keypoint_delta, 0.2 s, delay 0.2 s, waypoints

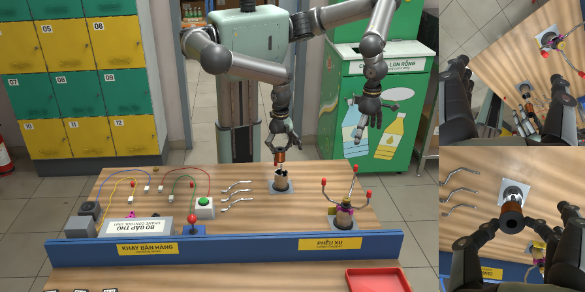R 199 805 1317, 1 100 2, 94 -2 34, 36, tips 0 -28 144, 23 77 145, 0 26 146, -23 79 145. L 491 692 1224, 0 100 0, -63 0 -78, 126, tips 0 76 145, 23 -74 147, 0 -74 147, -23 -74 147. Base. Camera 996, -3 51 86, 100 5 0

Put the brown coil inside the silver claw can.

R503506500513500505488501496t500533485i500500500m500453473r500500500 L500500500 B501501500
